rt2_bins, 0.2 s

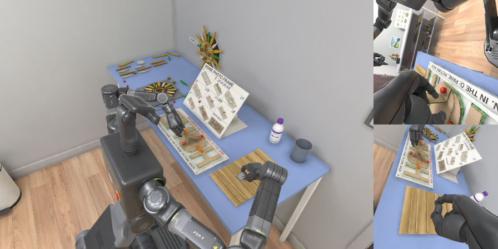R 402 -291 205, 0 0 -100, 42 91 0, 0, tips 33 78 94, 29 109 121, 5 40 64, -10 38 59, -22 38 55. L 365 236 82, 43 -22 -87, 41 91 -3, 15, tips 15 -26 124, 15 -69 125, 6 -43 74, -10 -40 66, -22 -39 59. Base. Camera -142 -688 1068, 39 65 -66, 86 -51 0

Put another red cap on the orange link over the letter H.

0 127 128 128 128 128 128 255 128 128 128 128 128 128 128 128 128 128 128 128 128 128 128 134 156 128 127 140 155 215 128 128 128 128 128 128 128 128 128 128 128 128 128 128 128 128 128 128
